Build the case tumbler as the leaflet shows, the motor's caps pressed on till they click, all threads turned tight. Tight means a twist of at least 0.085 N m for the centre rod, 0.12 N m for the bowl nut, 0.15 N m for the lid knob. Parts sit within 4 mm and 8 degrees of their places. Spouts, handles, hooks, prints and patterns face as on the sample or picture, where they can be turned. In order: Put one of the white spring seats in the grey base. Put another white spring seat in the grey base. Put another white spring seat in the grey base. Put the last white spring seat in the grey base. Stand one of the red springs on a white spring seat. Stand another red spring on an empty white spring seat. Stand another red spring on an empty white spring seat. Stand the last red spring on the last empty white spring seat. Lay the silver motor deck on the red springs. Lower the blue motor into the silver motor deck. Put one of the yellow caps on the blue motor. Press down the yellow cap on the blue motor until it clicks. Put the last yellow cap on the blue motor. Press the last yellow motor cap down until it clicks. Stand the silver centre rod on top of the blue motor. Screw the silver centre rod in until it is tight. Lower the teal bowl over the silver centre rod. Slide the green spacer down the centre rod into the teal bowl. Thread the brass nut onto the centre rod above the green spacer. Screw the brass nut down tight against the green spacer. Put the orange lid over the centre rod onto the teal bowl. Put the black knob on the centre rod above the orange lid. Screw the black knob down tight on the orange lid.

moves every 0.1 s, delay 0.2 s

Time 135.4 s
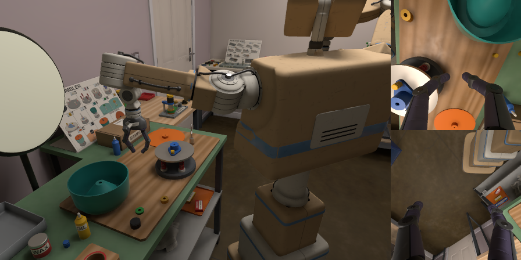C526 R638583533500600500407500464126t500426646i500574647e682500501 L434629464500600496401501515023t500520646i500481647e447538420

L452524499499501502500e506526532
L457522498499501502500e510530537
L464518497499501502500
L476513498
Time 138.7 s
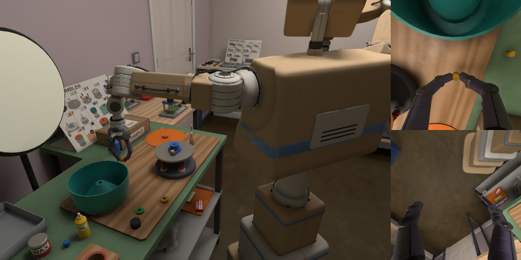C526 R638583533500600500407500464126t500426646i500574647e682500501 L426636471497600494401498517010t500514645i500488646e449545430

L549475513499498499500e506480510
L549478513499498499500e509479515
L550481513499498498500e511480518
L551484514499498498500e514480522
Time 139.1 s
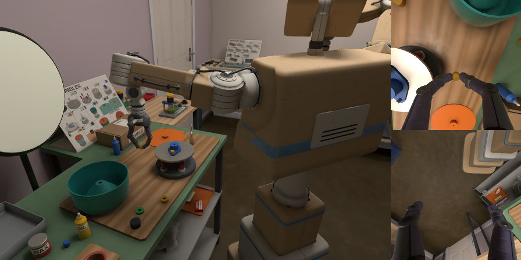C526 R638583533500600500407500464126t500426646i500574647e682500501 L446626477497600494401498515010t500514645i500488646e451536432

L551488514499498499500e516483525
L546494512500498499500e515491524
L537500509500498499500
L527504506
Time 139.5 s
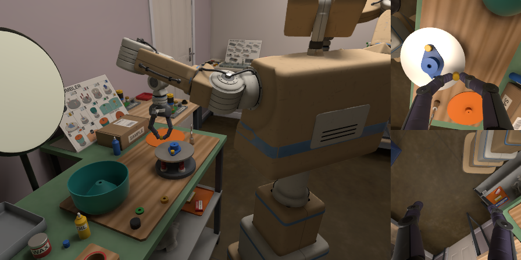C526 R638583534500600500407500463126t500426646i500574647e682499501 L467620483497600493401498512010t500514645i500488646e457529441

L515505503
L507503501
L502500499500499499500
hold
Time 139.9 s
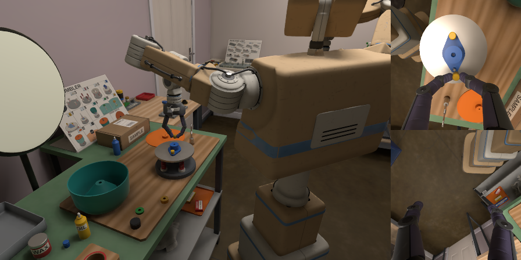C526 R638583534500600500407500463126t500426646i500574647e682500501 L477622486498600493401499511010t500514645i500488646e459530446

hold
L500503497
L500506496
L499506496
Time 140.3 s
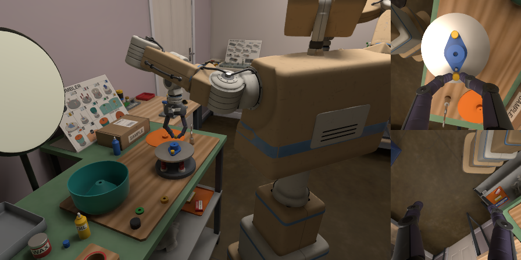C526 R638583533500600500407500463126t500426646i500574647e682500501 L477622486499600493400500510010t500514645i500488646e459530446

L499504496
L500502497
hold
hold
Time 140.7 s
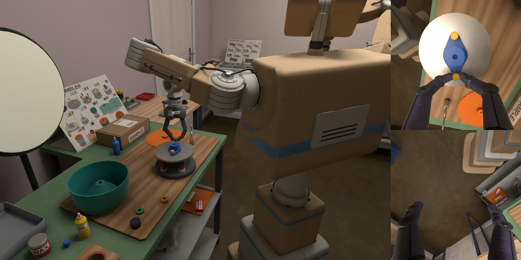C526 R638583534500600500407500464126t500426646i500574647e682500501 L477625485499600493400500510010t500514645i500488646e458532445

hold
L501500499500501500500
L501502499
L500504498
L500505498
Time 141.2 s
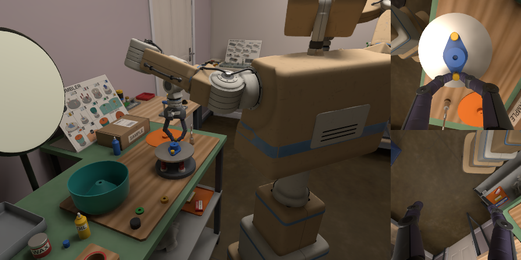C526 R638583534500600500407500464126t500426646i500574647e682500501 L477625485499600493401500511010t500514645i500488646e458532446

L500505499
L500503499
hold
hold
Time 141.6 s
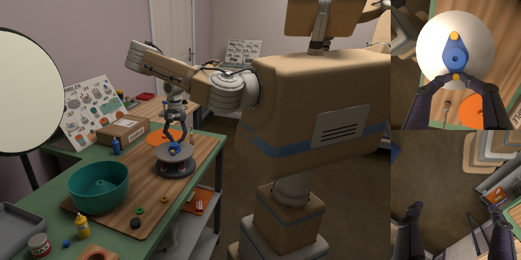C526 R638583534500600500407500463126t500426646i500574647e682500501 L477628485499600493401500511010t500514645i500488646e458534446

hold
Lt500496498i500506498
Lt500499500i500501500
Lt500502500i500498500
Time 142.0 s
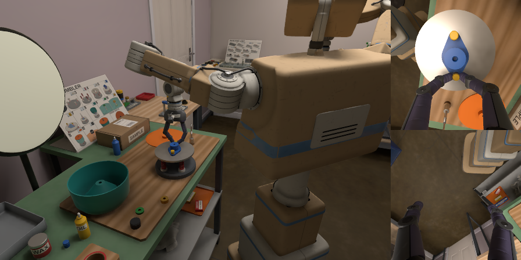C526 R638583534500600500407500463126t500426646i500574647e682500501 L477628485499600493401500511010t500514645i500488646e458534446

Lt500503500i500497500
L501494499502501499500
L501489498503501499500
L500487498505500499500i500498500
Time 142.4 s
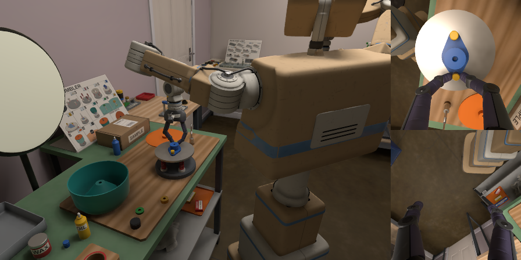C526 R638583534500600500407500464126t500426646i500574647e682500501 L477628485499600493401500511015t500517646i500485646e458533445

L500490498505500500500
L500494498503500500500
hold
hold
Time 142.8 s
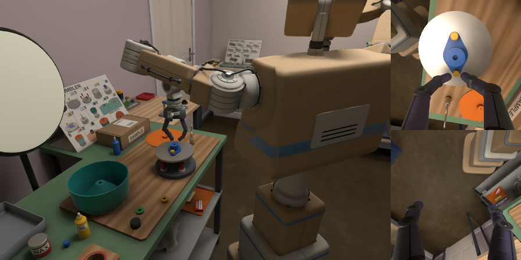C526 R638583533500600500407500464126t500426646i500574647e682500501 L477624485500600500401500512017t500517646i500483646e456532441

L501499499t500496500i500504500
L501499499
Li500504500
Lt500496500i500505500
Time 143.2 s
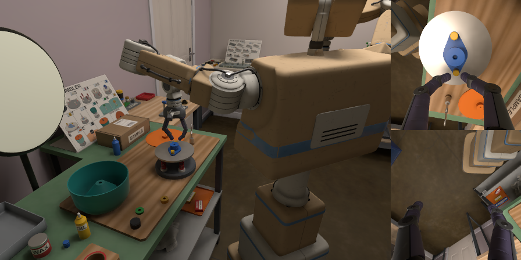C526 R638583534500600500407500463126t500426646i500574647e682500501 L477624485500600500401500511015t500516646i500484646e456532441

Lt500496500
Li500505500
Lt500496500i500505500
Lt500496500i500505500
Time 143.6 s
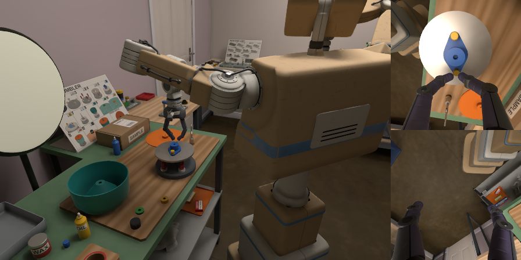C526 R638583534500600500407500463126t500426646i500574647e682500501 L477624485500600500401500511005t500511646i500489646e456532441

Li500505500
Lt500500501i500501499
Lt500492497i500513494
L500501499t500482490i500527484
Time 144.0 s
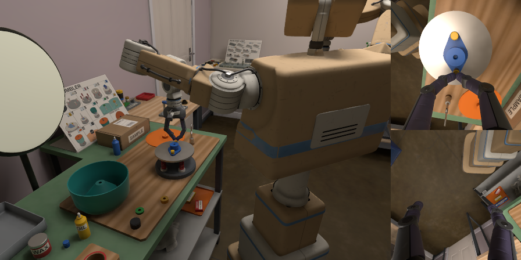C526 R638583534500600500407500463126t500426646i500574647e682500501 L477624485500600500401500511000t500508646i500493647e456532441

L500504499t500478487i500531480
L500505499t500485492i500522488
L500505499t500493496i500512494
L501507499t500484491i500525485
L500509498t500474483i500538471
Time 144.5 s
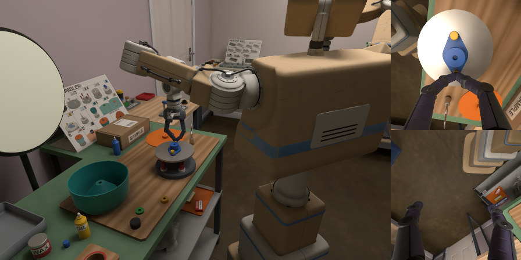C526 R638583533500600500407500463126t500426646i500574647e682499501 L477625485500600500401500511000t500506645i500495646e456533441

L500511498t500472482i500540469
L500513498i500539470
hold
L501513498
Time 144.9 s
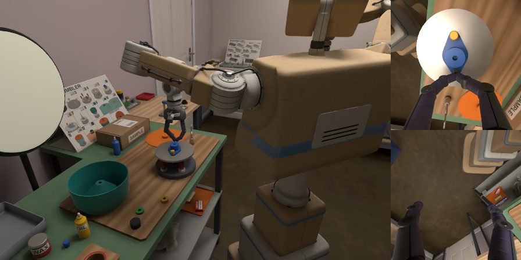C526 R638583533500600500407500463126t500426646i500574647e681499501 L477625485499600500401499511000t500505644i500496645e456533441

hold
hold
L500507498t500477486i500535475
L501500498t500493495i500515490
L501490500500499499500t500512501i500490500
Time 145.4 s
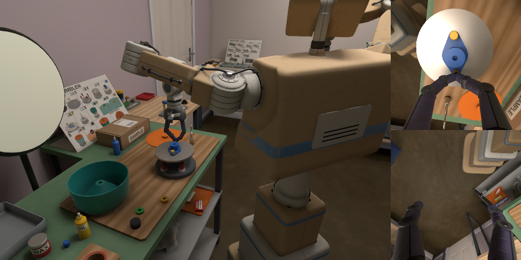C526 R638583534500600500407500463126t500426646i500574647e681500502 L477625485499600500401499511000t500505644i500496645e456533442

L503481503501498499500t500519502i500480502e504487500
L508481515501493500500
L512488529500487500500
L515495537499484500500
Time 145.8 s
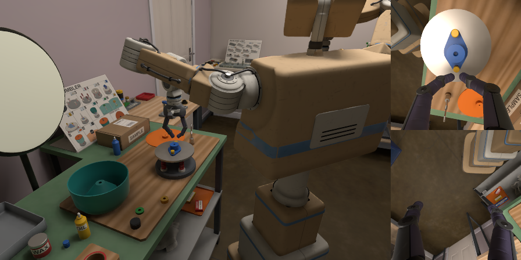C526 R638583533500600500407500464126t500426646i500574647e682500501 L478620488500600501400500506023t500522646i500482646e458529443

L515498539500483500500
L515499539501483500500
L515498537501484500500i500499500
L514498536501484500500
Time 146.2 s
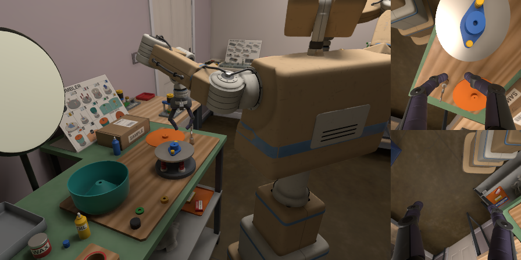C526 R638583534500600500407500463126t500426646i500574647e682500501 L485619506500600499402500481032t500525646i500476647e469530457

L514498537501484501500
L512499532501486501500
L510499526501488500500
L506499518501491500500
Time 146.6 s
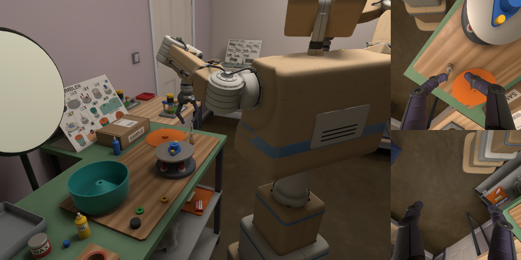C526 R638583534500600500407500463126t500426646i500574647e682500501 L491619522500600499409500459033t500525646i500476647e484534470

L503499510501495500500
L502498504501498500500
hold
L499499498
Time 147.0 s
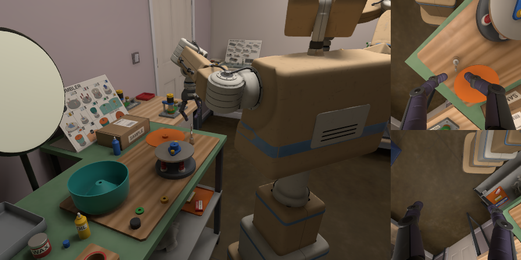C526 R638583534500600500407500463126t500426646i500574647e682500501 L493619528500600500413500451033t500525646i500476647e492536474

hold
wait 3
L499499496
hold
L499499496
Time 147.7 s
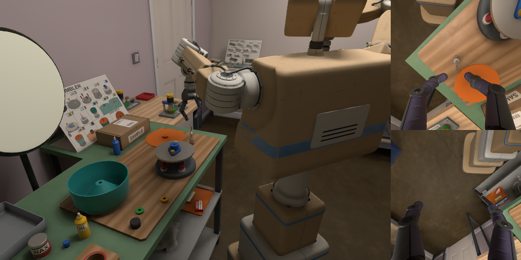C526 R638583534500600500407500464126t500426646i500574647e682500501 L493619528500600500413500451033t500525646i500476647e492536474

hold
hold
hold
L500505498
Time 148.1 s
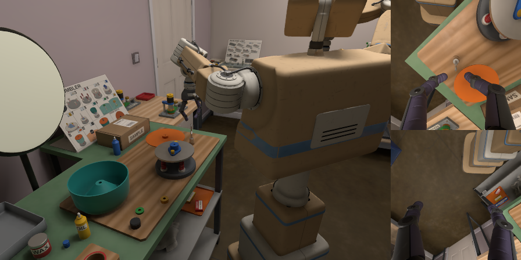C526 R638583534500600500407500463126t500426646i500574647e682500501 L493619528500600500413500451033t500525646i500476647e492536474

L500512498
L500520497
L499525498
L499528498
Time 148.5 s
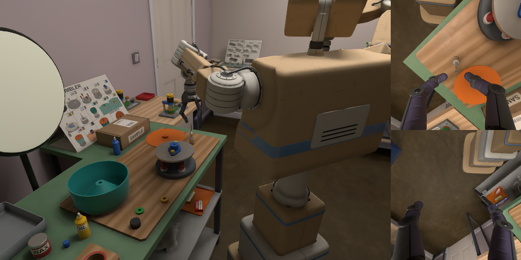C526 R638583534500600500407500464126t500426646i500574647e682500501 L493624528500600500413500451033t500525646i500476647e492539475

L500529498
L500529497
L500528497
L500524498
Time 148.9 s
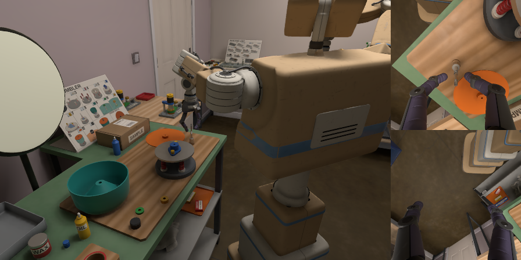C526 R638583534500600500407500463126t500426646i500574647e682500501 L493637528500600500413500451033t500525646i500476647e493548476

L500520498
L500514498
L500508497t500495500i500505500
L499503498
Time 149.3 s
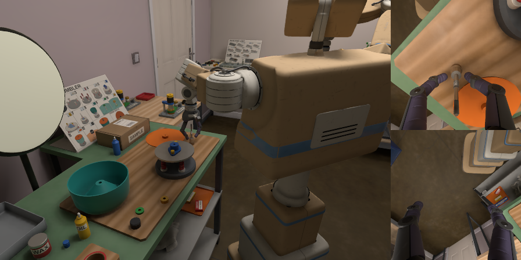C526 R638583534500600500407500463126t500426646i500574647e682500501 L493646528500600500413500451033t500525646i500476647e495555476

Lt500495500i500505500
Lt500495500i500505500
L500498497t500495500i500505500
Lt500495500i500505500
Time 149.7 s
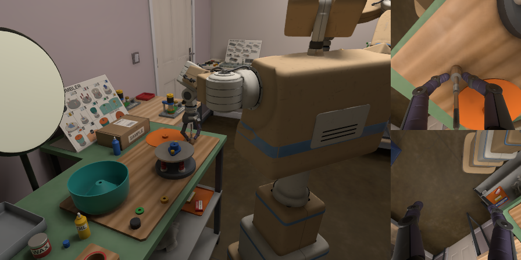C526 R638583534500600500407500463126t500426646i500574647e682500501 L493648528500600500413500451022t500519646i500481647e496556477

Lt500497499i500504498
L500499497500501500500t500491496i500513494
L500497497t500486493i500522490
L500491497t500484493i500524489
L500484496
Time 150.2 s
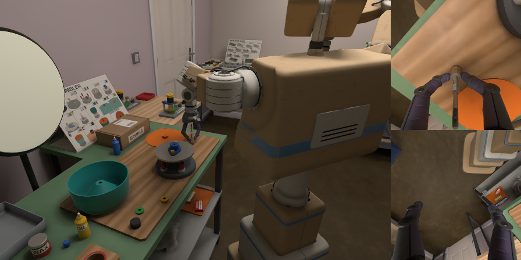C526 R638583534500600500407500463126t500426646i500574647e682500501 L493648528500600500413500451017t500517646i500483646e496556477

L501475491500498500500
L503467485500496500500e478472492
L505462475500493500500
L507459467500491500500e469469481
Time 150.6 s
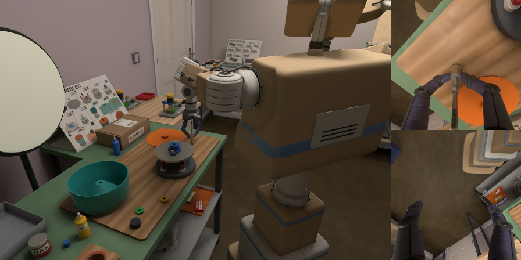C526 R638583534500600500407500463126t500426646i500574647e682500501 L493640526500600500414500450016t500516646i500484646e489547474

L508458464500490500500e473467479
L508461465499490499500e482464480
L507466468499491499500e490467483
L506471473499492499500e493474485
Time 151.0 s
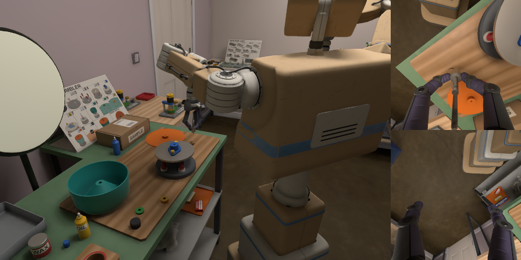C526 R638583533500600500407500463126t500426646i500574647e682500501 L496623513499600502421500439016t500516646i500484646e476532465

L504480481498495499500e496484490
L502487488499497500500
L501494494499498500500
L500498497
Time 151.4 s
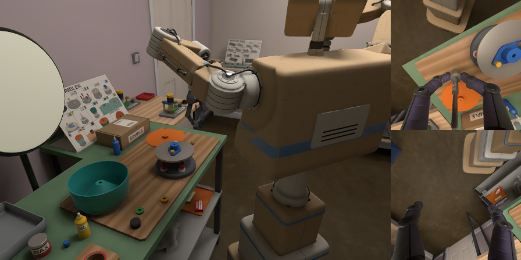C526 R638583533500600500407500464126t500426646i500574647e682500501 L499612504500600501427500432016t500516646i500484646e473524459

hold
hold
hold
hold
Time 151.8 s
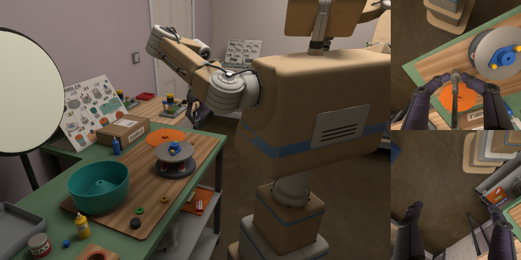C526 R638583534500600500407500463126t500426646i500574647e682500501 L499612503500600500428500431016t500516646i500484646e473524459

L501498499
L501498500
hold
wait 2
B501499503
